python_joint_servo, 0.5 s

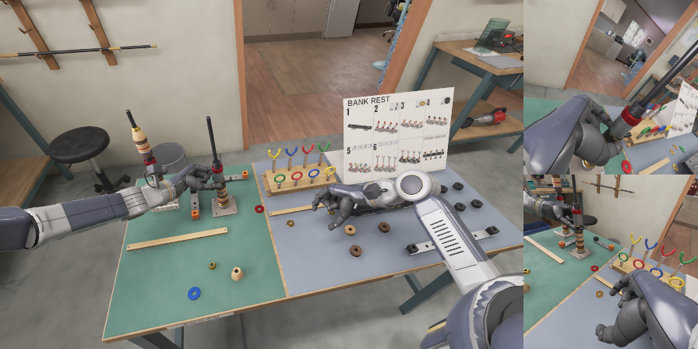R joints 85 47 -78 98 81 -72 -6, 446 -259 107, -13 46 -88, 96 29 1, 35, tips 15 13 124, 15 81 125, 6 44 74, -10 40 66, -21 39 59. L joints 28 83 -128 64 51 28 116, 618 10 127, -9 -92 -38, -100 9 0, 13, tips 16 -27 124, 15 -65 125, 6 -45 62, -10 -43 56, -22 -42 51. Torso joints 585. Base. Head -12 45. Camera 113 -17 646, 69 -15 -71, -21 -98 0
right.servo_j([1.485, 0.819, -1.363, 1.711, 1.406, -1.252, -0.097])
right.gripper.move(0.035)
right.move_thumb(0.015, 0.013, 0.124)
right.move_index(0.015, 0.081, 0.125)
right.move_middle(0.006, 0.044, 0.074)
right.move_ring(-0.010, 0.040, 0.066)
right.move_little(-0.021, 0.039, 0.059)
left.servo_j([0.492, 1.447, -2.240, 1.113, 0.896, 0.486, 2.028])
left.gripper.move(0.013)
left.move_thumb(0.016, -0.027, 0.124)
left.move_index(0.015, -0.065, 0.125)
left.move_middle(0.006, -0.045, 0.062)
left.move_ring(-0.010, -0.043, 0.056)
left.move_little(-0.022, -0.042, 0.051)
torso.move(0.585)
base.move(0.000, 0.000, 0.000)
head.move(-0.208, 0.787)

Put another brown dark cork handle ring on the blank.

right.servo_j([1.626, 0.847, -1.366, 1.473, 1.596, -1.470, -0.624])
right.move_thumb(0.015, 0.012, 0.125)
right.move_little(-0.022, 0.039, 0.059)
left.servo_j([0.490, 1.450, -2.242, 1.112, 0.896, 0.486, 2.033])
left.gripper.move(0.000)
left.move_thumb(0.022, -0.065, 0.108)
left.move_index(0.024, -0.024, 0.103)
left.move_little(-0.021, -0.042, 0.051)
